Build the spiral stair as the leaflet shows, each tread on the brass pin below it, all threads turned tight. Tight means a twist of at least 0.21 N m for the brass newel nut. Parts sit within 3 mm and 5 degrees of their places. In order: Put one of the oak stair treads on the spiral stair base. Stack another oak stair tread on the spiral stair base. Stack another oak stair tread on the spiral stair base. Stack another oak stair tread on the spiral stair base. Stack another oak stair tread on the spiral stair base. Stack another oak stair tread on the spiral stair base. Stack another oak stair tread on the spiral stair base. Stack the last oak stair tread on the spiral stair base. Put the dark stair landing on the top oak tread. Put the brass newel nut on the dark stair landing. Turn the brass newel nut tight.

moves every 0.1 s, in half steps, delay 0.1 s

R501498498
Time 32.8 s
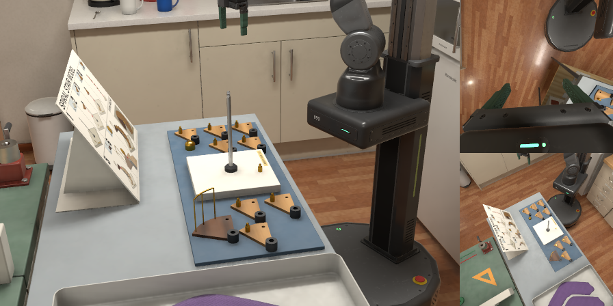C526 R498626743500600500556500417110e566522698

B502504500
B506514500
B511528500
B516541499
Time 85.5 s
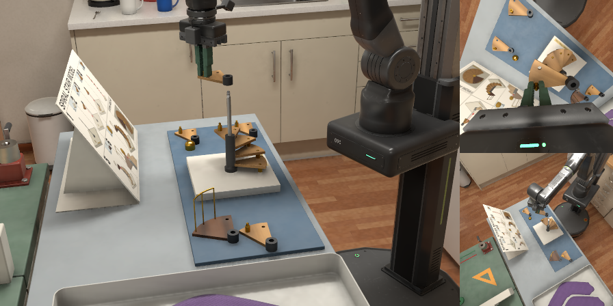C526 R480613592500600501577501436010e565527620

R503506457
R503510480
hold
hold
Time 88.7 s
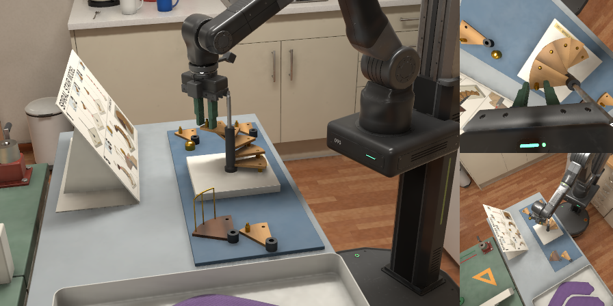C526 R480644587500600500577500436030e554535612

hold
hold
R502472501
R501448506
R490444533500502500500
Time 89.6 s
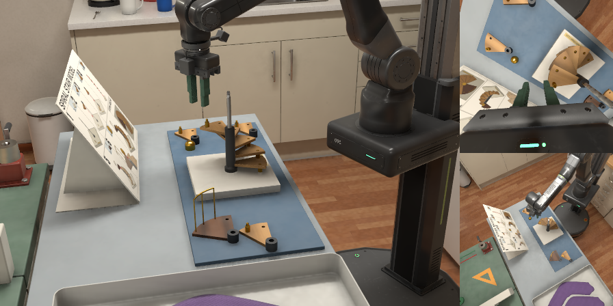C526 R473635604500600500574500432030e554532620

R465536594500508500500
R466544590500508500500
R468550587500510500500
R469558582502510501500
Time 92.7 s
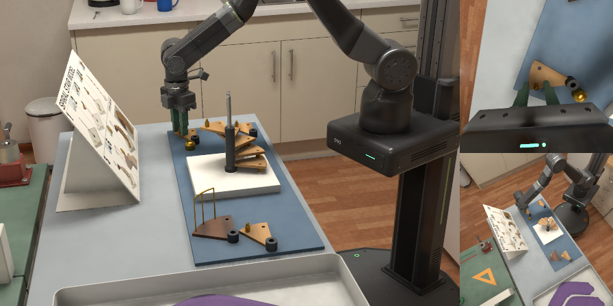C526 R458672642500600500563500422015e526551633

hold
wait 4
R503474500
R502448497500498500500
R506426482500486500500
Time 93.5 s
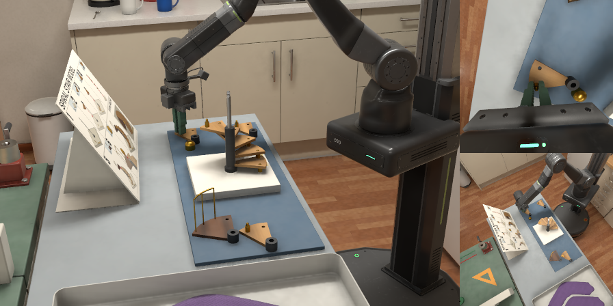C526 R458669642500600500563500422010e529549633

R511418466500474500500
R515416451500468500500
R519418443500466500500
R519420436498466499500
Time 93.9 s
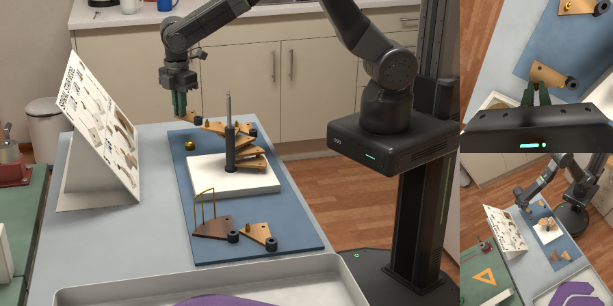C526 R460652634499600500577501436010e539540630

R521422433498466499500
R523426432500466500500
R524428427500466500500
R523430424500466500500
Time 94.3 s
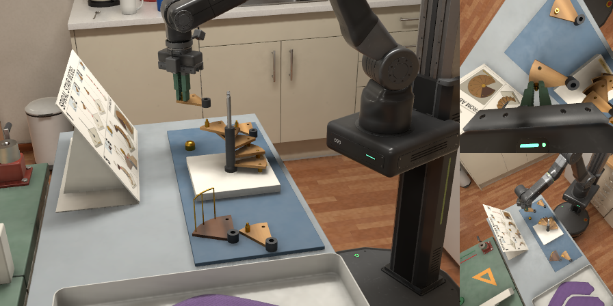C526 R464636620500600500590500457010e548535625

R523434424500466500500
R524438423500470500500
R524440420498474499500
R527446417498484499500
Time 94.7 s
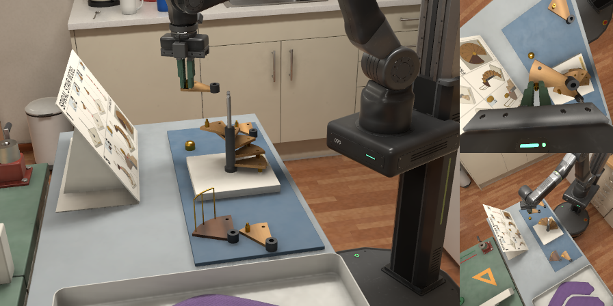C526 R469622603499600500598501480010e556531620

R526452414
R527462417
R523474424
R517492442
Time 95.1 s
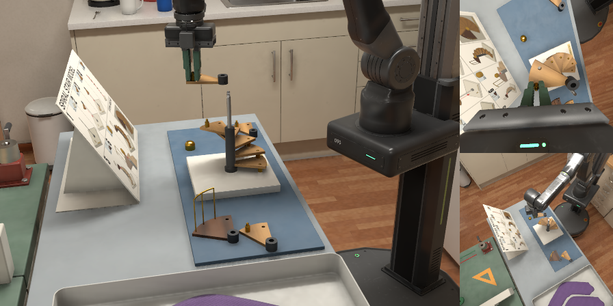C526 R475613585500600500599500484010e559531615

R513508464
R507510485
hold
R502498501
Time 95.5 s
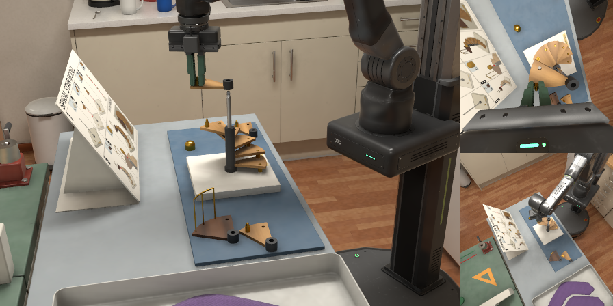C526 R477614578500600500599500484010e560531613

hold
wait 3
R500500503
hold
hold
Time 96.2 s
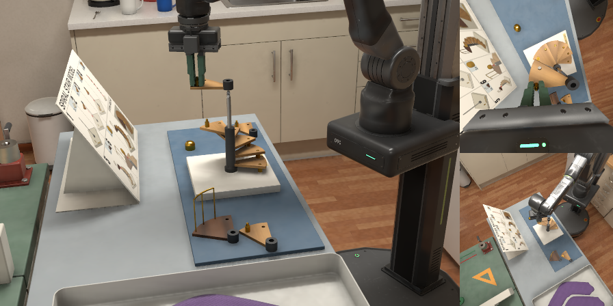C526 R476614579500600500599500484010e559532613

hold
R504510501
R503524502
R503530502
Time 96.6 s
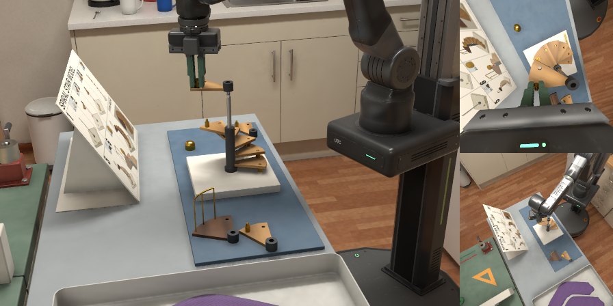C526 R477617579500600500599500484010e559532613

R502532501
R502548501
R502568501
R502572501
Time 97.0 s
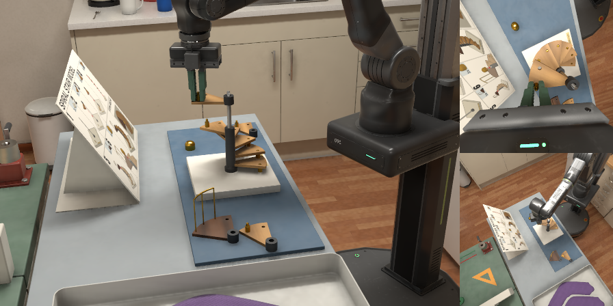C526 R476628579500600500599500484010e556534611

R502564501
R502546501
R502528501
R502512501
